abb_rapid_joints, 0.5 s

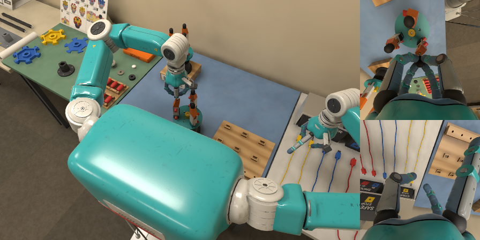R joints 64 92 -50 119 103 -93 -11, 375 -387 225, 0 1 -100, 56 83 1, 24, tips 0 -18 123, 96 0 108, 0 19 124, -96 0 108. L joints 93 48 -61 121 -74 98 -61, 337 113 261, 0 1 -100, -90 -43 -1, 12, tips 0 12 122, 12 0 122, 0 -13 121, -13 0 121. Torso joints 436. Base. Camera -176 -183 932, 50 28 -82, 46 -89 -2
T_ROB_R: MoveAbsJ [64.3,91.6,-50.0,118.8,103.2,-93.1,-11.4], vmax, fine, tool0;
T_ROB_R: g_MoveTo 24.0;
T_ROB_R: Set_thumb [0.0,-18.4,123.0];
T_ROB_R: Set_index [96.4,0.0,108.4];
T_ROB_R: Set_middle [0.0,19.0,123.6];
T_ROB_R: Set_ring [-96.4,0.0,108.3];
T_ROB_L: MoveAbsJ [93.2,47.8,-60.9,120.5,-73.9,97.9,-60.5], vmax, fine, tool0;
T_ROB_L: g_MoveTo 11.5;
T_ROB_L: Set_thumb [0.0,12.3,121.6];
T_ROB_L: Set_index [12.2,0.0,121.7];
T_ROB_L: Set_middle [0.0,-12.7,121.2];
T_ROB_L: Set_ring [-12.6,0.0,121.4];
Set_torso [435.9];
Set_base [0.0,0.0,0.0];

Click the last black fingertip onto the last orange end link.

T_ROB_R: g_MoveTo 24.5;
T_ROB_R: Set_thumb [0.0,-18.8,123.0];
T_ROB_R: Set_index [96.4,0.0,108.5];
T_ROB_R: Set_middle [0.0,19.1,123.6];
T_ROB_R: Set_ring [-96.3,0.0,108.4];
T_ROB_L: MoveAbsJ [92.4,47.7,-61.3,120.9,-74.7,97.3,-60.5], vmax, fine, tool0;
T_ROB_L: g_MoveTo 0.0;
T_ROB_L: Set_thumb [0.0,-7.2,108.9];
T_ROB_L: Set_index [-16.7,0.0,100.1];
T_ROB_L: Set_middle [0.0,14.9,100.8];
T_ROB_L: Set_ring [16.0,0.0,100.3];
